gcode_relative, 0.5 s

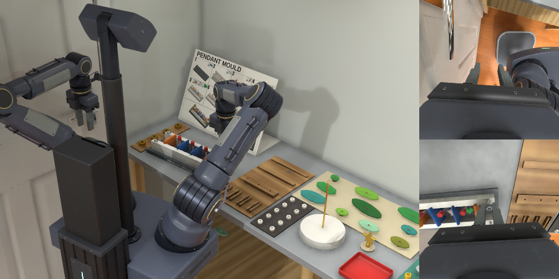R 489 -28 91, 0 0 -100, -9 -100 0, 14. L 183 341 214, 0 0 -100, -9 -100 0, 40. Camera -1077 -991 1236, 71 47 -52, 55 -84 0

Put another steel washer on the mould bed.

T1 G91 G1 X-0.5 Y0.0 Z-12.2 A0.0 B0.0 C0.0 S0.1
T2 G91 G1 X0.0 Y0.0 Z0.0 A0.0 B0.0 C0.0 S40.4
